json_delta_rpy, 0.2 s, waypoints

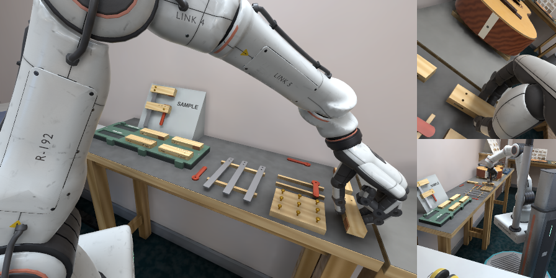R 704 -54 45, 0 0 -100, 73 -68 0, 28, tips 22 42 176, 33 91 178, 9 91 178, -14 59 81, -31 59 73. Base. Camera 216 -267 392, 35 84 -42, 93 -36 6

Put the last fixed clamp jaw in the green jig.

{"arm": {"position": {"x": -26.4, "y": 15.2, "z": 27.1}, "rotation": {"roll": 0.0, "pitch": 0.1, "yaw": 3.0}, "grip": 0.09, "thumb": {"thumb_x": 3.0, "thumb_y": 34.0, "thumb_z": -13.0}, "index": {"index_x": -2.3, "index_y": -18.2, "index_z": -6.0}, "middle": {"middle_x": -1.0, "middle_y": -16.0, "middle_z": -7.0}, "ring": {"ring_x": 0.0, "ring_y": 2.0, "ring_z": -2.0}, "little": {"little_x": 0.0, "little_y": 1.0, "little_z": -1.0}}, "base": {"forward": 0.0, "left": -0.2, "turn_left": 0.0}}
